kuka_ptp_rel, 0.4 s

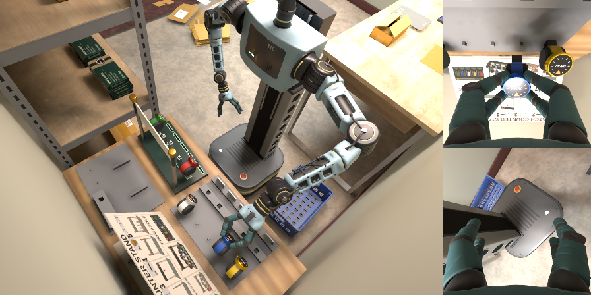R joints -24 52 -61 89 120 -8 7, 63 -167 562, 6 61 -79, 63 -64 -45, 112, tips 19 -66 131, 19 66 131, -19 66 131, -19 -66 131. L joints 102 75 -121 90 58 -22 -47, 632 456 963, 81 2 -59, -2 100 0, 20, tips 19 17 130, 19 -19 130, -19 -23 131, -19 22 131. Torso joints 697. Base. Camera 860 562 1880, -39 -36 -85, -78 62 9

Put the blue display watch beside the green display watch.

R: PTP_REL {A1 0.11, A2 0.03, A3 -0.11, A4 0.00, A5 -0.02, A6 0.01, A7 0.11}
L: PTP_REL {A1 1.30, A2 2.54, A3 6.23, A4 20.68, A5 -12.01, A6 -17.07, A7 15.52}
L: GRIP(4.5)
L: SET_thumb({thumb_x 0.3, thumb_y -5.5, thumb_z -2.2})
L: SET_index({index_x 0.0, index_y 6.4, index_z -3.5})
L: SET_middle({middle_x 0.0, middle_y 7.3, middle_z -4.7})
L: SET_ring({ring_x 0.0, ring_y -7.2, ring_z -4.5})
